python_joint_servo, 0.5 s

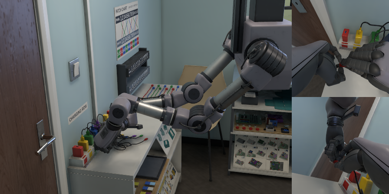R joints 38 -12 47 85 -57 -88, 644 108 93, 27 77 -58, 35 48 80, 0, tips 19 39 125, 21 55 122, 5 34 76, -11 32 67, -26 33 61. L joints 36 -12 72 -5 -84 38, 637 125 80, -15 -45 -88, -86 -38 34, 6, tips 15 -31 109, 22 -59 111, 5 -45 62, -12 -43 56, -28 -40 51. Torso joints 457. Base. Camera 387 1445 785, 6 -94 -34, -100 -6 -3
right.servo_j([0.663, -0.211, 0.829, 1.477, -0.994, -1.529])
right.gripper.move(0.000)
right.move_thumb(0.019, 0.039, 0.125)
right.move_index(0.021, 0.055, 0.122)
right.move_middle(0.005, 0.034, 0.076)
right.move_ring(-0.011, 0.032, 0.067)
right.move_little(-0.026, 0.033, 0.061)
left.servo_j([0.622, -0.215, 1.249, -0.080, -1.458, 0.671])
left.gripper.move(0.006)
left.move_thumb(0.015, -0.031, 0.109)
left.move_index(0.022, -0.059, 0.111)
left.move_middle(0.005, -0.045, 0.062)
left.move_ring(-0.012, -0.043, 0.056)
left.move_little(-0.028, -0.040, 0.051)
torso.move(0.457)
base.move(0.000, 0.000, 0.000)

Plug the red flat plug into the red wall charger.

right.servo_j([0.664, -0.211, 0.828, 1.478, -0.993, -1.530])
right.move_thumb(0.024, 0.075, 0.104)
right.move_index(0.019, 0.030, 0.107)
right.move_middle(0.005, 0.034, 0.077)
right.move_ring(-0.010, 0.032, 0.068)
left.servo_j([0.622, -0.215, 1.249, -0.080, -1.458, 0.670])
left.gripper.move(0.015)
left.move_thumb(0.015, -0.026, 0.108)
left.move_index(0.023, -0.068, 0.109)
left.move_middle(0.005, -0.044, 0.069)
left.move_ring(-0.012, -0.041, 0.062)
left.move_little(-0.028, -0.039, 0.055)
